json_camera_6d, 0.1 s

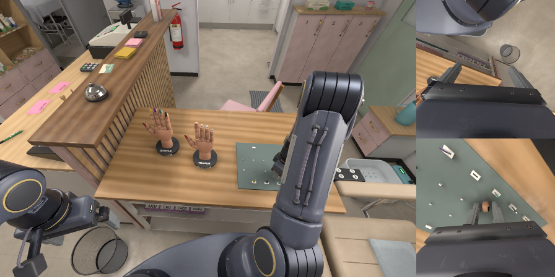R 313 162 799, 0 65 76, -75 50 -43, 29. L -274 212 405, 0 65 76, -96 21 -18, 110. Camera 738, 0 -65 -76
{"right": {"position": [0.313, 0.162, 0.799], "rotation": [0.659, 0.569, -0.492, -0.752, 0.499, -0.430], "gripper": 0.029}, "left": {"position": [-0.274, 0.212, 0.405], "rotation": [0.274, 0.728, -0.628, -0.962, 0.208, -0.179], "gripper": 0.110}}

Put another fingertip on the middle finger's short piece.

{"right": {"position": [0.313, 0.162, 0.799], "rotation": [0.659, 0.569, -0.492, -0.752, 0.499, -0.430], "gripper": 0.000}, "left": {"position": [-0.274, 0.212, 0.406], "rotation": [0.274, 0.728, -0.629, -0.962, 0.208, -0.178], "gripper": 0.110}}
